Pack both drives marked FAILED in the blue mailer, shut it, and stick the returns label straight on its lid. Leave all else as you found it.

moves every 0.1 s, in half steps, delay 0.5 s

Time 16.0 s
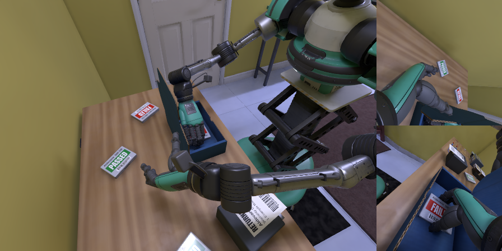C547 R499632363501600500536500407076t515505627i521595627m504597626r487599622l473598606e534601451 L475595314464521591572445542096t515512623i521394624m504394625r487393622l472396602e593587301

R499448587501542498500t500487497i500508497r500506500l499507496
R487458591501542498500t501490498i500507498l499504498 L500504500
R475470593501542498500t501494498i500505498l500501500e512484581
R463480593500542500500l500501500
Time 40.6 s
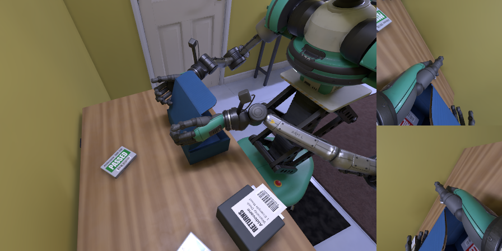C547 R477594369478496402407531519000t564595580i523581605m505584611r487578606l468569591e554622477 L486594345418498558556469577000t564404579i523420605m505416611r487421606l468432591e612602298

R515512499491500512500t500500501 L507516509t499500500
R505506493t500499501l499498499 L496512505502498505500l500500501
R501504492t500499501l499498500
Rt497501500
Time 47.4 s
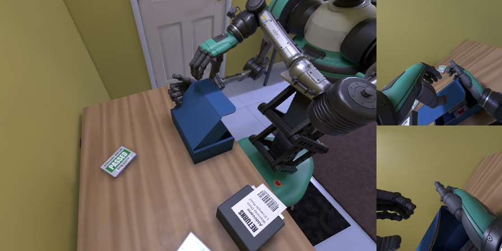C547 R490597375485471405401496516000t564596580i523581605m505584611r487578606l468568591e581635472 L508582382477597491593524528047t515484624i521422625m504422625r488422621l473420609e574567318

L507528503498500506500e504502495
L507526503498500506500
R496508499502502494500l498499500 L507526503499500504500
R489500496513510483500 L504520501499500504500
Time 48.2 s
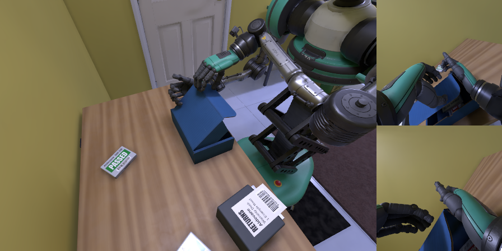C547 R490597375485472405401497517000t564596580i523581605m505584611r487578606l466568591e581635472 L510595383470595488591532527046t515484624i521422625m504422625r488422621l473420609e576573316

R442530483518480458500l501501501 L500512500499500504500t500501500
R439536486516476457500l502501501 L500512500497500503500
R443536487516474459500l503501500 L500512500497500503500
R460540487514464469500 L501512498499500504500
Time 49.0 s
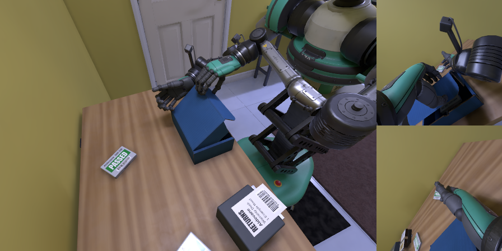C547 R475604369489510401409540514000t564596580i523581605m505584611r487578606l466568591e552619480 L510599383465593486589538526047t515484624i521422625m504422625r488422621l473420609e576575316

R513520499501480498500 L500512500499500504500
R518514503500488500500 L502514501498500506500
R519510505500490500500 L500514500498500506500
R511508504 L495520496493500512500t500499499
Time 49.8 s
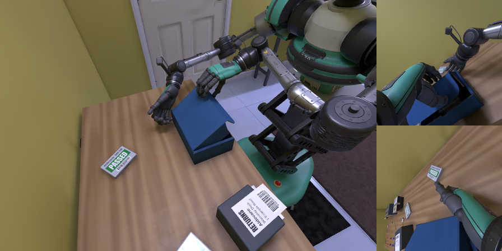C547 R477616367538518409420555477000t564596580i523581605m505584611r487578606l468569591e539606477 L510602384459590484586544525048t515485625i521422625m504422625r488422621l473420609e577577315

Rl498499500 L486528492499500504500
R502502501500500500500 L486526492504500491500
L488526493507500481500
L491522496509500476500
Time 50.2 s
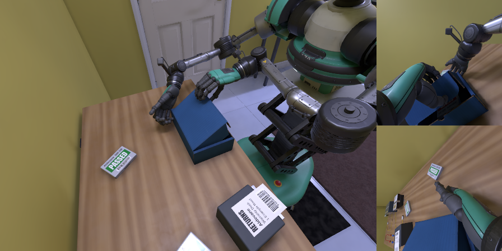C547 R477617367539518410420555476000t564596580i523581605m505584611r487578606l469569591e539606477 L508606382449583479580555523047t515485624i521422625m504422625r488422621l473420609e577578315

R501504498501500498500l498498499 L493520497509500476500
L493520497512500475500t500497500e501496498
Rl498497499 L495522496512500475500t500494500m500501500r500505500l500504500e499494497
L497518497511500472500t500489499i500503500m500503500l500505500
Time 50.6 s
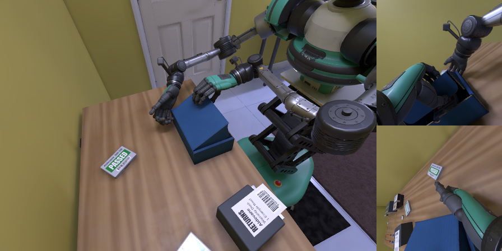C547 R478616367539518410420555476000t564596580i523581605m505584611r487578606l469570591e539606477 L505611381451585480582552523048t515485624i521422625m504422625r488422621l473420609e578580315

L497516497511500472500t500491499i500502500m500502500r500503500l500503500
L499512497508500478500t500497500i500501500m500501500r500498500l500498500
Rl498497500 L500514500507500481500t500501500i500499500m500499500r500495500l500496500
Rl497497500 L500514500506500483500i500499500m500498500r500495500l500495500
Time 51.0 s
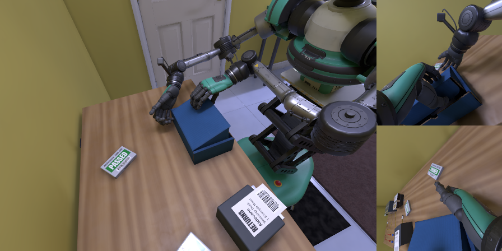C547 R478616367540519410420555476000t564596580i523581605m505584611r487578606l468570591e539606477 L505614381465593486589538526052t515489625i521421625m504420625r488422621l473420609e578580315

L501514498506500483500t500498500i500498500r500496500l500496500
R502504501 L503514499506500483500t500498500i500498500m500498500r500497500l500497500
L503514499506498483500t500501500i500494500m500494500r500495500l500495500
L504516501506498485500t500504500i500490501m500491501r500492500l501493500
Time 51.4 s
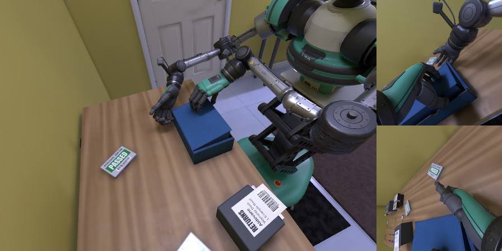C547 R478616367540519410420555476000t564596580i523581605m505584611r487578606l468569591e539606477 L506615382480598493594521528057t515493625i521421625m504420625r487424621l473422609e577580315

Rl498498499 L504518500504500489500t500502500m500493501r500495500l500494500
L503518499502500488500t500503500i500490500m500492501r500494500l501497500
L503516499504500491500t500501500i500494499l500498499
L502514501503500493500m500493500l500498499
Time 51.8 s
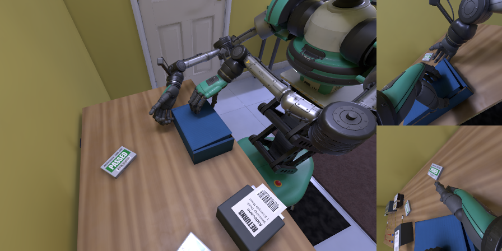C547 R477616367540519410420555476000t564596580i523581605m505584611r487578606l467568592e539606477 L506617382489599497595511529059t515493625i521419625m504418625r487419621l472418609e577581315

Li500501500
Rl499497499 Li500504500
Lm500495502
R499502502 L501510498i500505501
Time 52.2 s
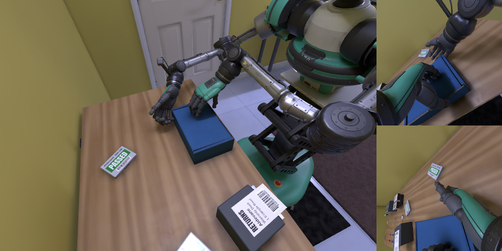C547 R477616367540519410420555476000t564596580i523581605m505584611r487578606l467568591e539606477 L508619382497600500596503529072t515496625i521407625m504411625r487411621l473410609e577582316

R487494506 L501496498499500502500i500505501
R475482514 L500482500497500507500i500504501
R476466525497502501500l500500499 L500468500496500511500i500501500m500499501e497478497
R483454539496502505500l501502500 L504462501494500511500i500499500m500504500
R494442551493500506500l502503501 L504462501493500512500m500504499
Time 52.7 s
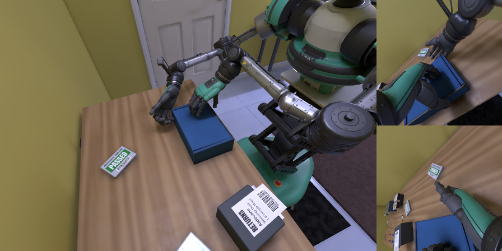C547 R478617367540519410420555476000t564596580i523581605m505584611r487578606l468568591e539606477 L508619382498600500596502529072t515497625i521408625m504411624r487410621l473412609e577582316

R497434559491500507500l501502501 L503464503495500513500m500503499
R498432561490502509500 L502466501495500513500
R497436559493502508500 L502468501496500511500m500501500
R499460536494500504500 L502480501497500507500
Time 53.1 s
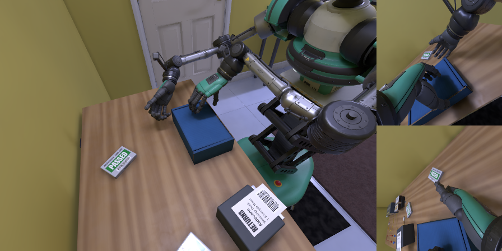C547 R473610372539517410419554476000t564596580i523581605m505584611r487578606l467567590e538604479 L508613382491600497595510529072t515497625i521412626m504407626r487410621l473412609e577579315

hold
R500502500
hold
B499500500
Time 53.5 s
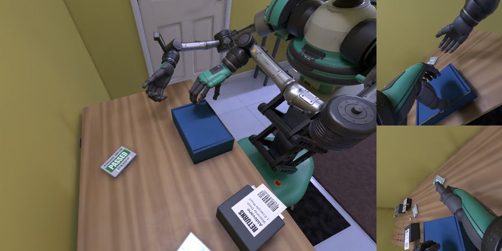C547 R472597383537515408416548474000t564596580i523581605m505584611r487578606l468568591e539602487 L508606382482598493594519528071t515497625i521411626m504410625r487410621l473412609e577577315

B491497500
B477491500
B464486500
B458484500
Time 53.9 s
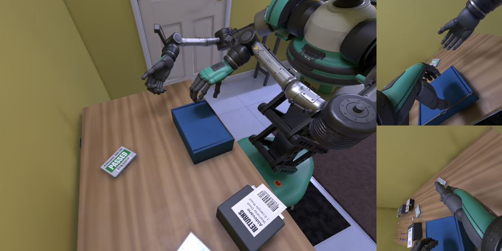C547 R472593386537513408416546473000t564596580i523581605m505584611r487578606l468568591e540601490 L508604382480598492594521528071t515497625i521411626m504410625r487410621l473412609e576576315

B461485499
B471489500
R492510493 B487495500
hold
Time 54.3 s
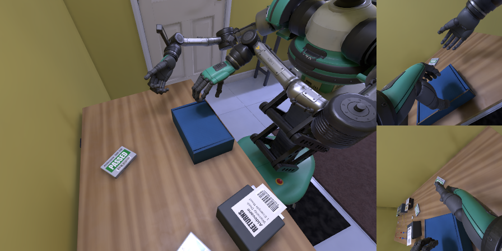C547 R476594390537513408416547473000t564596580i523581605m505584611r487578606l468568591e544601493 L512605385481598493594520528071t515497625i521411626m504410625r487410621l473412609e580576318

hold
hold
hold
hold
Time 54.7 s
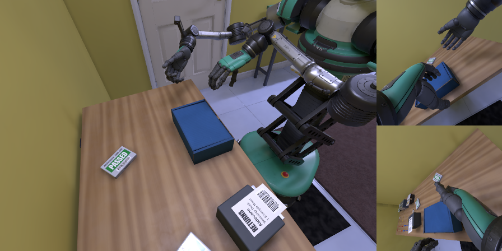C547 R490592403537513408415546472000t564596580i523581605m505584611r487578606l468568591e557601504 L526603398480598492593522528071t515497625i521411626m504410625r487410621l473412609e593576330

hold
hold
hold
L500502500
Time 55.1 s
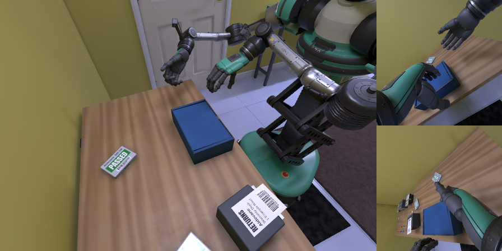C547 R488593401537513408416546473000t564596580i523581605m505584611r487578606l468568591e557601504 L524604397480598493594521528071t515497625i521411626m504410625r487410621l473412609e593576330

hold
Lt500501500i500498500m500504499r500501500
Lt500506500i498492500m500519492r500515497l499500500
Lt500511499i496488499m501539473r501539482l503527499
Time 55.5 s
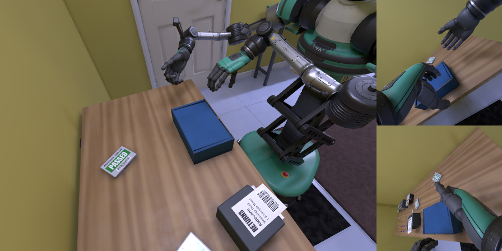C547 R489593401537513408416546473000t564596580i523581605m505584611r487578606l468568591e557601504 L524604397480598493594521528071t515497625i521411626m504410625r487410621l473412609e593576330

Lt500513499i495487498m502539459r502547458l506548479
Lt500510499m501524463r502531452l506545455
Lr501512468l502520454
Lm501502492l500500474
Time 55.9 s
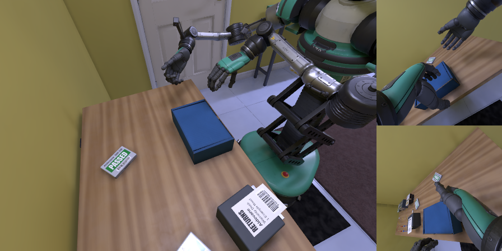C547 R489593401537513408416546473000t564596580i523581605m505584611r487578606l468568591e557601504 L524604397480598493594521528071t515497625i521409626m504413625r487411621l473412609e593576330

Lm500500494r501500498l500498491
Lr501500498l500499497
Ri500504502m500502502 Lm500500497
Rt497503498i501526508m500518508r500507504l500503502 Lr500499496l500500498
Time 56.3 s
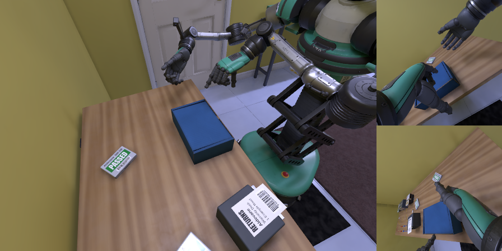C547 R489593401537513408416546473000t564596580i523581605m505584611r487578606l468568591e557601504 L524604397480598493594521528071t515511623i516395624m506456582r489460575l479464578e593576330

Rt494505497i502545504m500543506r499530509l498516507
Rt495506496i503549493m500553497r497548504l495533507
Rt495505497i502532488m500542489r496553489l493544496
Rt496503498i501516489m500526485r497536483l494536488
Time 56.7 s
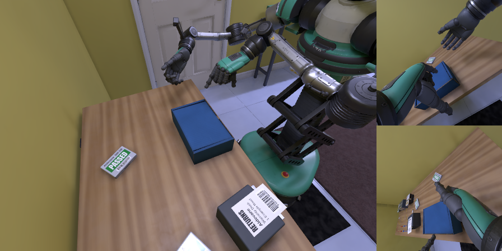C547 R489593401537513408416546473000t564596580i523582605m505585612r487578606l468568591e557601504 L524604397480598493594521528071t515512623i516395624m506456574r490461569l479461561e593576330

Rt497502499m500513489
Ri501504496m500507493r500506494l499507493
R500502500501498503500i501503497r500502498 L501502496t500494501i500502500
R499508502505488515500 L506504462499498504500t500488501i500507501
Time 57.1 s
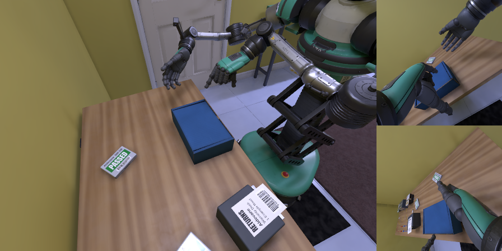C547 R489593401537513408416546473017t560601576i526631607m505634616r485618614l465594600e557601504 L524604397480598493594521528071t515512623i516395624m506456574r490459566l479461559e593576330

R498516506510478531500t501500500l500501499 L510506423497496507500t499485501i499512501
R498520506515472540500 L515508399496496509500t499487500i499515501
R498520506516470542500t499500500 L517508398496496509500t500488500i500514500e571496431
R498518506514470542500t497501500 L519506398495496509500t500487500i500513500e576490435
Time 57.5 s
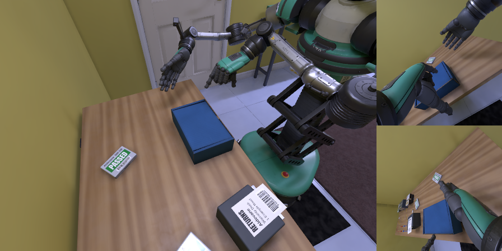C547 R489593401537513408416546473029t556604575i527641598m505653603r482644598l460622586e557601504 L524604397480598493594521528071t515512623i516395624m506456574r490459566l479461559e593576330

R498518506514470542500 L519504400495496509500t500486500i500512500e580494441
R499520508514470542500t499501500 L520504401496496509500t500488500i500513500e584494448
R500520506513470544500 L520504401496496509500t500499500i500502500e586492453
R500520504513470544500 L523504400494496511500t501491499i501510499m500500499r500500499l500500499e590490461
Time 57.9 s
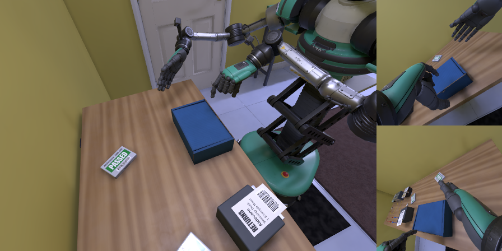C547 R489597403548533419412526459030t557603574i527643597m505653602r482645598l460623585e555600501 L527605378474596490591528530044t515493624i515412625m506456574r490459566l479461559e605577316

R500520506516470542500t498501500 L523504400494494511500t500499500i500504500m500500501r500501500l501500500e592488466
R502518507516470542500t496501500 L522502402496494511500t500497500r500500501
R502522507514470542500 L524506402496494511500t500495499i500505499m500500501r499500500
R502522505514470542500t501500500 L526506403493494512500t501483496i502516496m500500497r500500497l500499498
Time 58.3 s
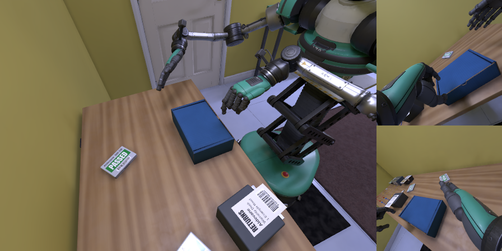C547 R488602405550556434419504441029t556604575i527643597m505653602r482645598l460623585e552598497 L530605356468594486588535532024t515480624i515426625m506456574r490459566l479461559e624575305

R502520505514470542500t503499500 L527506401492494514500t500499500i500501500m500500499r499500500l499500500
R504520506514470542500 L529506402494492517500t500505501i499495501m500500501r500500501l500500501
R506522507514470542500 L530508402493492519500m500500502
R506522507514472542500 L534510406490492522500i499496501
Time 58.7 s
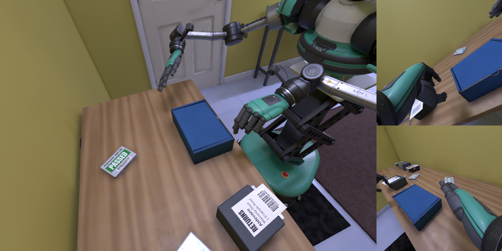C547 R488607407542577451436487425028t552605574i527643597m505653602r482645598l460623585e550596495 L535605334461590481583544534018t515476624i515430625m506457575r490460566l479461559e643573299

R504522506514470542500 L536514411488488525500
R504522506514470542500 L538522427486484531500
R503522508513472539500 L537528448485484535500
R504516506510482525500 L524520475488490525500
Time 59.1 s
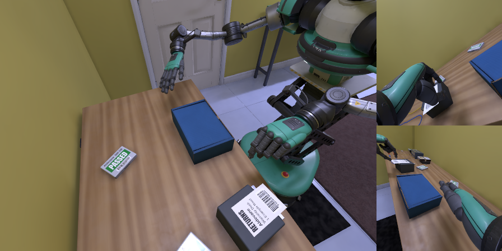C547 R488612409524591467460479411029t555604574i527643597m505653602r482645598l460623585e550596495 L541606313451583474576555535015t515475624i515432625m506457574r490460566l479461560e661570299

R501508503503492510500
hold
R500502500
hold
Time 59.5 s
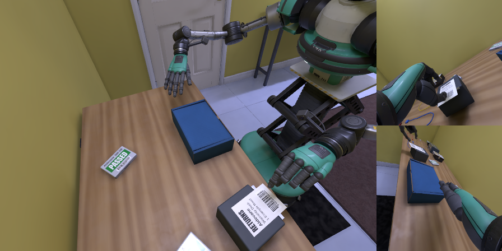C547 R488616410500598480486480403029t555604574i527643597m505653602r482645598l460623585e551596497 L548610296438568461558573536018t515476624i515430626m506457574r490460566l479461560e670569300

hold
hold
hold
hold
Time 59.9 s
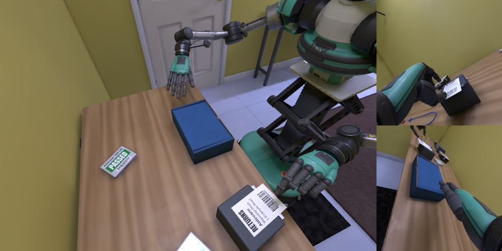C547 R488617411496598481491481402029t555604574i527643597m505653602r482645598l460623585e551596497 L549610295436564458554576535018t515476624i515430626m506457574r490460566l479461560e670569300

L500518500
L500534500
L498542499
L494540498
L489528496
L486514492
L483506489
